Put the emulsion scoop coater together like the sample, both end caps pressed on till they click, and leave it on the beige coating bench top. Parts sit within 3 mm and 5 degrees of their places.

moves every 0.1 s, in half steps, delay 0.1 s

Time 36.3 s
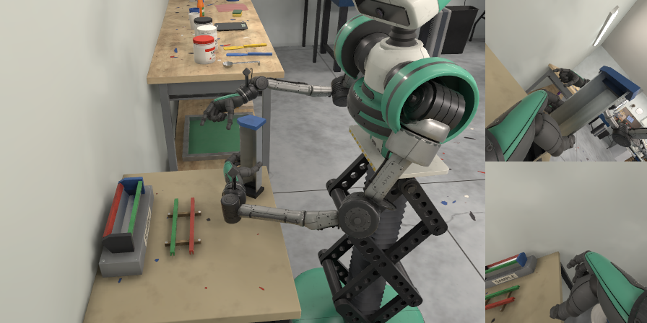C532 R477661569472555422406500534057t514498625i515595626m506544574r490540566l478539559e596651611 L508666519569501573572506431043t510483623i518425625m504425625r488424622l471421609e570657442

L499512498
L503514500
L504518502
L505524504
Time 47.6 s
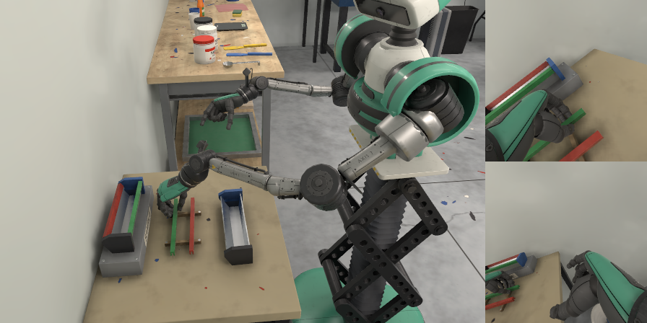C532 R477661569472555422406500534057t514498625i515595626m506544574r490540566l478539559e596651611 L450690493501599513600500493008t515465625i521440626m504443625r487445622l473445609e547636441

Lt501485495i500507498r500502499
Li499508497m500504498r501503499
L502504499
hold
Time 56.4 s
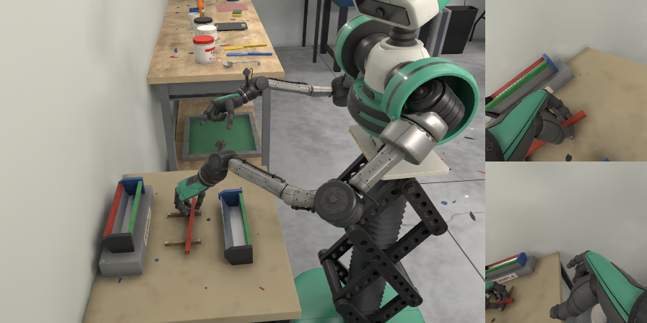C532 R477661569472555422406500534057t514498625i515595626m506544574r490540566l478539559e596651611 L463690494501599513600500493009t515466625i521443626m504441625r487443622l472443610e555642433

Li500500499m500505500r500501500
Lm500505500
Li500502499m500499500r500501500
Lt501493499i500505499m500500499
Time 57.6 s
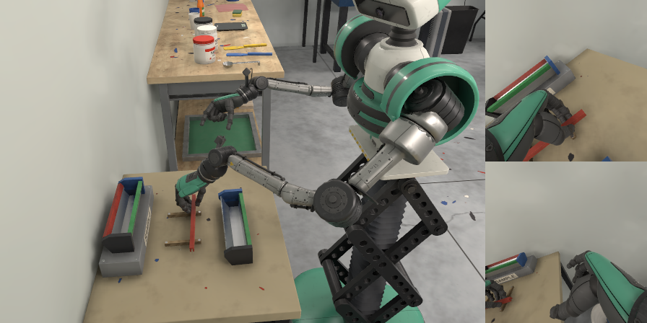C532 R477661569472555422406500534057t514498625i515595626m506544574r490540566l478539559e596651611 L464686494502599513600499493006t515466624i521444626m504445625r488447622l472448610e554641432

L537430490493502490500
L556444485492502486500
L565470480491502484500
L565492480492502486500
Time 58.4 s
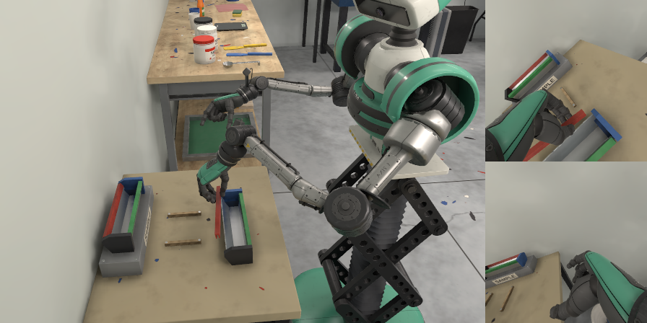C532 R477661569472555422406500534057t514498625i515595626m506544574r490540566l478539559e596651611 L483675488516599504598484491006t515466624i521444626m504445625r488447622l472448610e558639422

L502516499
L500506500
hold
hold
hold
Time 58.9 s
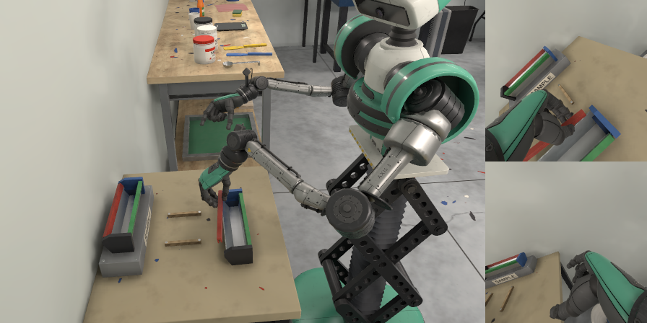C532 R477661569472555422406500534057t514498625i515595626m506544574r490540566l478539559e596651611 L484678487517599504598484491006t515466624i521444626m504445625r488447622l472448610e559640422

L499506506500498503500
L498512511498498504500t500486495r500501500
L500514510498498504500
L501512504
L502510503
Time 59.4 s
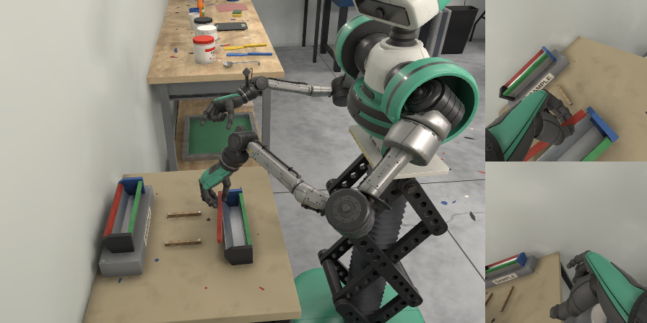C532 R477661569472555422406500534057t514498625i515595626m506544574r490540566l478539559e596651611 L484680489514599503599486492006t515466624i521444626m504445625r487447622l472448610e559641423

L503508500
L503508500
L500508500
L497506500e496494498
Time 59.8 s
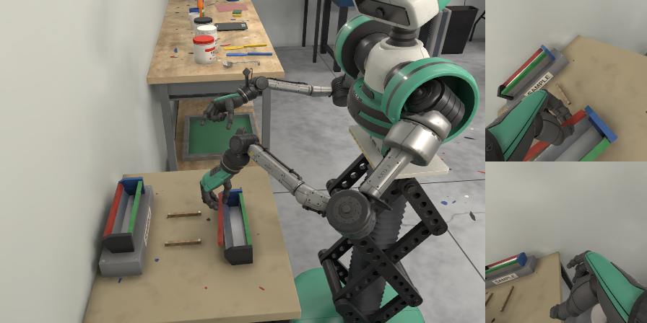C532 R477661569472555422406500534057t514498625i515595626m506544574r490540566l478539559e596651611 L484682489514599503599486493006t515466624i521444626m504445625r487447622l472448610e560641424

L494506499500500497500
L494506499499498486500
L496506501500496473500m500504498r500503499
L496508501501496467500
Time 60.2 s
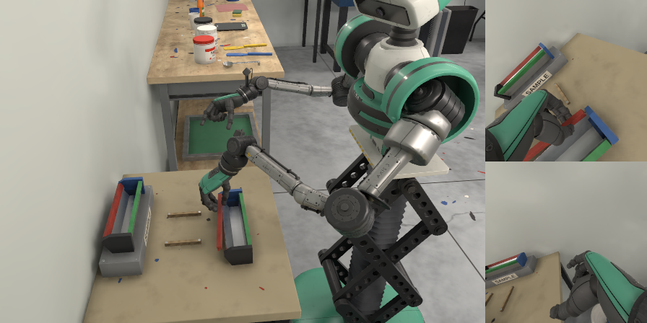C532 R477661569472555422406500534057t514498625i515595626m506544574r490540566l478539559e596651611 L483683489518598503598482493006t515466624i521444626m504445625r487446622l472448610e558640425

L497510502502496464500
L497508502504496465500
L497504500508494470500
L500504497510494483500
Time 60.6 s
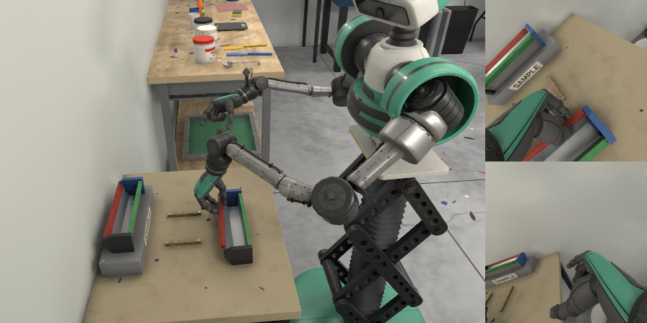C532 R477661569472555422406500534057t514498625i515595626m506544574r490540566l478539559e596651611 L483685490542590505591458495006t515466624i520444626m504445625r487447622l472448610e552638432

L503504498511494495500
L505506496513494501500
L503506498511494502500
L503504498506494501500
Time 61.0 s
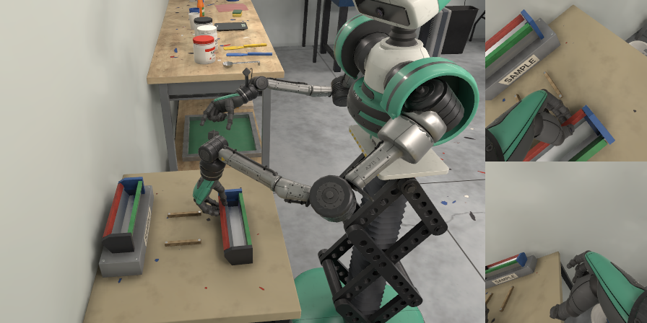C532 R477661569472555422406500534057t514498625i515595626m506544574r490540566l478539559e596651611 L484686490549586515587451496006t515466624i520444626m504445625r487447622l472448610e552638433

hold
L502502499500500500500
hold
hold
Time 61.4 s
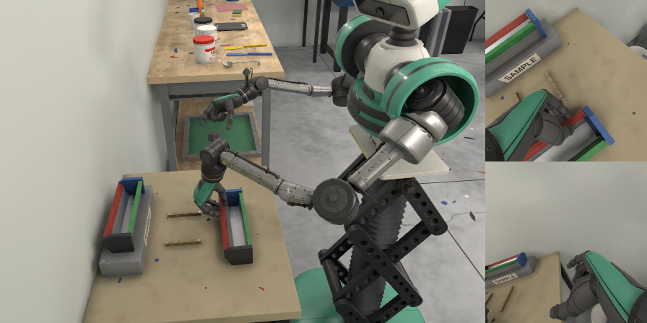C532 R477661569472555422406500534057t514498625i515595626m506544574r490540566l478539559e596651611 L484686489548586518588452496006t515466624i520444626m504445625r487448622l472448610e553639432

hold
Lt499493498i500505498m500502499r500501500
Lt500501500i500501500m500501500r500501500
L503500500i500499500m500499500r500499500l500499500
Lt500501500i500498500m500498500r500498500l500498500
Lt500501500i500497500m500497500r500497500l500497500
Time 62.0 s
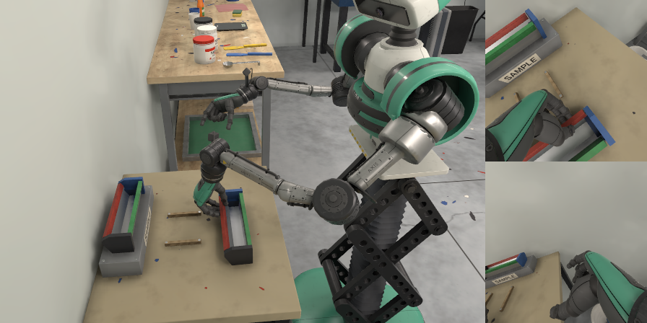C532 R477661569472555422406500534057t514498625i515595626m506544574r490540566l478539559e596651611 L484686489548586518587452496008t515468624i521443626m504445625r487447622l472448610e553639432

L499496498t500502500i500497500m500497500r500497500l500496500
L489476495t500508500i500490500m500490500r500488500l500490500
L483454493t500513500i500486500m500485500r500483500l499482500
L487428489504498502500i500487499m500486500r501486499l500484500
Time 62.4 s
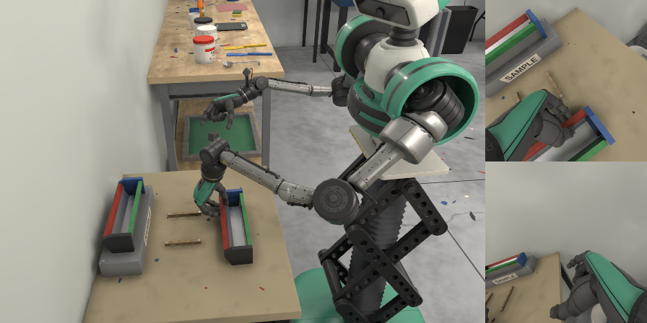C532 R477661569472555422406500534057t514498625i515595626m506544574r490540566l478539559e596651611 L484684489548586518587452496016t515471624i521439626m504440625r487442622l472442610e553639432

L499414481506494505500t500506500m500491500r501490499
L511422460511486512500i500497500l501493499
L522444442517480517500r500497500
L525462432521478522500
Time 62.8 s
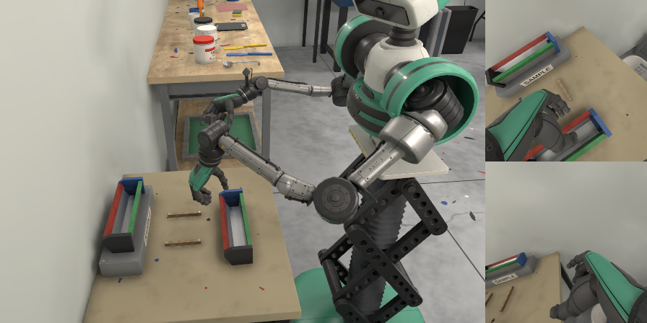C532 R477661569472555422406500534057t514498625i515595626m506544574r490540566l478539559e596651611 L482669485543587524590456499040t515481624i521426625m504426625r488426621l472426610e553636426

L527472431521476522500e580510423
L528476433521476519500
L527476434521476519500
L526476437521476522500
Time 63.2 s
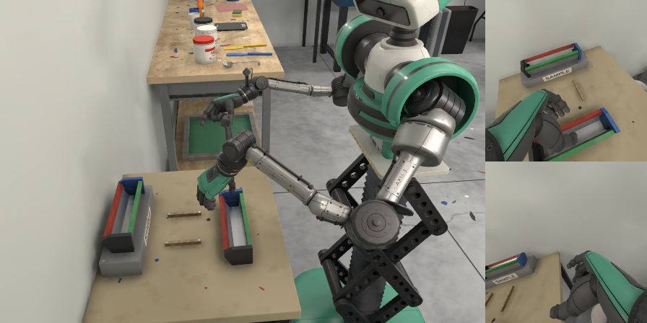C532 R477661569472555422406500534057t514498625i515595626m506544574r490540566l478539559e596651611 L487662471523587544595470509040t515481624i521425626m504426625r488425621l472423609e570638410

L528476436521478522500
L528476436521478522500
L527476434521476522500
L526476437520476520500
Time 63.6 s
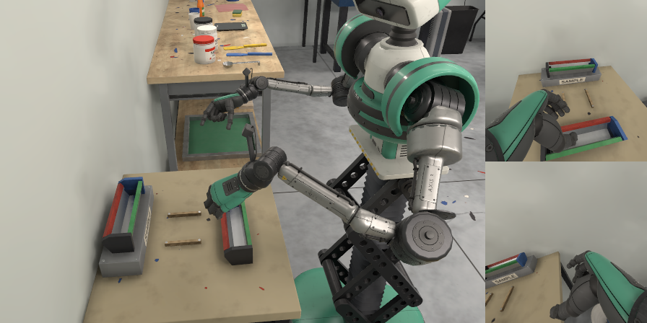C532 R477661569472555422406500534057t514498625i515595626m506544574r490540566l478539559e596651611 L492656458500581559596484522040t515481624i521425626m504426625r488425621l472423609e590637399

L527478439520478520500
L525480442521480519500
L523482446520480518500
L521486453516482516500
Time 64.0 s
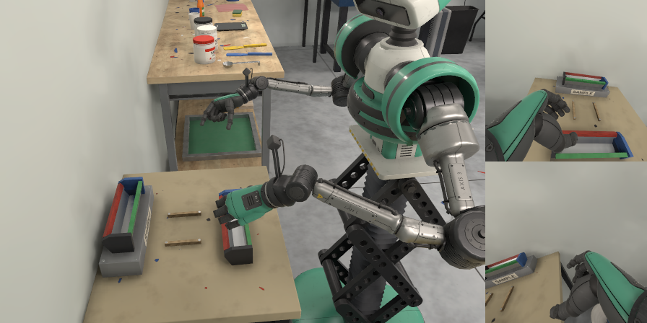C532 R477661569472555422406500534057t514498625i515595626m506544574r490540566l478539559e596651611 L497651445478569568593494537040t515481624i521425626m504426625r488425621l472423609e610633394

L518488460512484513500
L512490469510488510500
L508494477507492507500
L505496486505496504500
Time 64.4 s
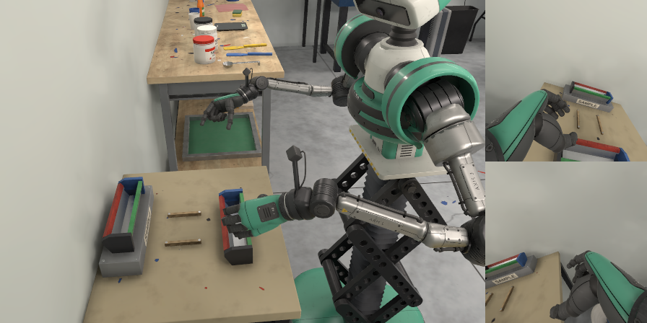C532 R477661569472555422406500534057t514498625i515595626m506544574r490540566l478539559e596651611 L500647436463559571588499547040t515481624i521425626m504426625r488425621l472423609e622636399

L502498496501498502500
L500500500
hold
hold
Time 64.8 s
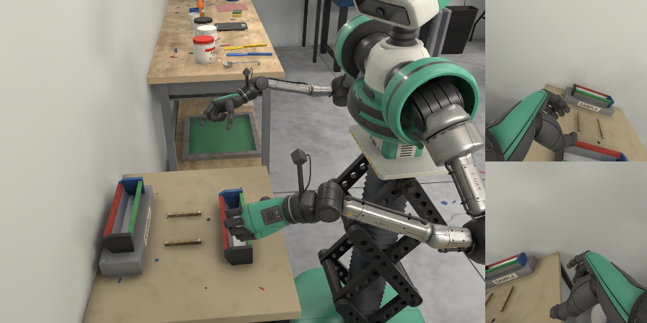C532 R477661569472555422406500534057t514498625i515595626m506544574r490540566l478539559e596651611 L500647435460557572587500549040t515481624i521425626m504426625r488425621l472423609e624637400

hold
hold
hold
hold
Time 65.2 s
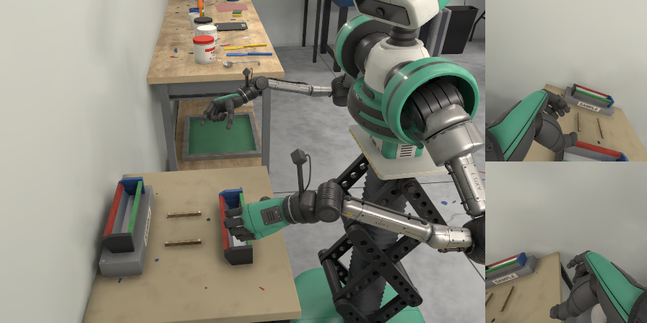C532 R477661569472555422406500534057t514498625i515595626m506544574r490540566l478539559e596651611 L500647435460557572587500549040t515481624i521425626m504426625r488425621l472423609e624637400

hold
hold
hold
hold
